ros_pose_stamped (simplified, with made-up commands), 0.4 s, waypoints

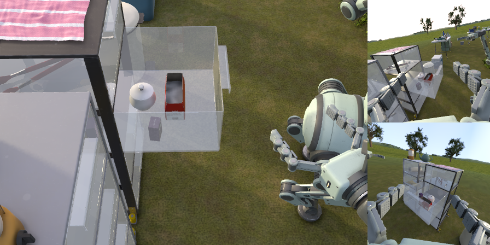R 457 -240 427, 62 78 -7, 78 -63 -5, 116. L 384 409 443, 63 -78 -7, -77 -63 5, 116. Camera 487 902 1045, 15 -58 -80, -97 -24 -1
right_pose: {position: {x: 0.4567, y: -0.2404, z: 0.4273}, orientation: {x: -0.668, y: -0.298, z: -0.607, w: 0.312}}
right_gripper: {position: 0.1160}
left_pose: {position: {x: 0.3840, y: 0.4090, z: 0.4425}, orientation: {x: 0.667, y: -0.299, z: 0.608, w: 0.309}}
left_gripper: {position: 0.1160}

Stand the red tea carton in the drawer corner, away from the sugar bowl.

right_pose: {position: {x: 0.4567, y: -0.2404, z: 0.4272}, orientation: {x: -0.668, y: -0.298, z: -0.607, w: 0.312}}
left_pose: {position: {x: 0.4715, y: 0.3299, z: 0.3725}, orientation: {x: 0.732, y: -0.379, z: 0.491, w: 0.282}}
left_gripper: {position: 0.0810}
